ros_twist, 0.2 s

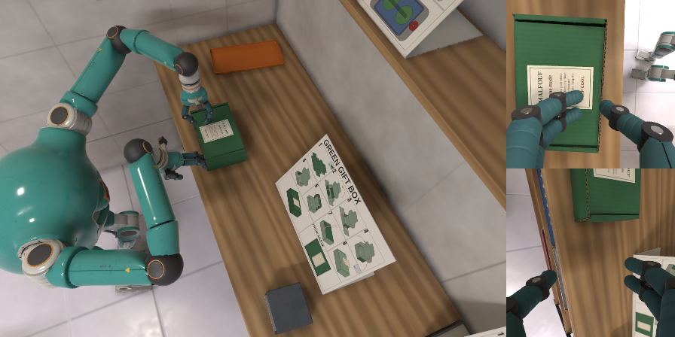R 469 23 1027, 48 17 -86, 85 14 50, 79, tips 0 -48 145, 12 47 146, -12 48 147. L 510 236 1002, 5 -19 -98, -98 -18 -1, 18, tips 0 18 146, 12 -17 146, -12 -18 147. Base. Camera 570 -499 1979, 9 46 -88, 99 -14 3

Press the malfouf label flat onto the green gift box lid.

right_twist: {linear: {x: 0.000, y: 0.000, z: 0.000}, angular: {x: 0.00, y: 0.00, z: 0.00}}
right_gripper: {position: 0.079}
right_thumb: {thumb_x: 0.000, thumb_y: 0.000, thumb_z: 0.000}
right_index: {index_x: 0.000, index_y: 0.000, index_z: 0.000}
right_middle: {middle_x: 0.000, middle_y: 0.000, middle_z: 0.000}
left_twist: {linear: {x: -0.050, y: 0.189, z: 0.077}, angular: {x: 0.13, y: -0.09, z: 0.04}}
left_gripper: {position: 0.059}
left_thumb: {thumb_x: 0.000, thumb_y: 0.087, thumb_z: 0.000}
left_index: {index_x: 0.000, index_y: -0.082, index_z: 0.000}
left_middle: {middle_x: 0.000, middle_y: -0.082, middle_z: 0.001}
cmd_vel: {linear: {x: 0.000, y: 0.000}, angular: {z: 0.00}}
